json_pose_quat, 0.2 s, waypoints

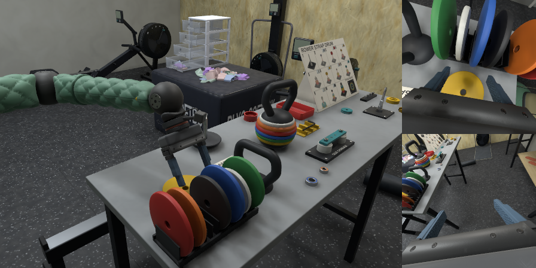R 469 -738 214, 81 20 -56, 23 -97 -1, 110. L 726 -150 79, 0 -55 -83, -100 1 0, 84. Camera 302 -635 525, 60 66 -45, 74 -67 1
{"right": {"position": [0.469, -0.738, 0.214], "rotation": [0.059, -0.877, -0.099, -0.467], "gripper": 0.110}, "left": {"position": [0.726, -0.150, 0.079], "rotation": [0.205, 0.675, -0.679, 0.203], "gripper": 0.084}}

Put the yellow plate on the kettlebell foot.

{"right": {"position": [0.470, -0.738, 0.214]}, "left": {"position": [0.725, -0.169, 0.041], "rotation": [0.206, 0.676, -0.678, 0.200]}}
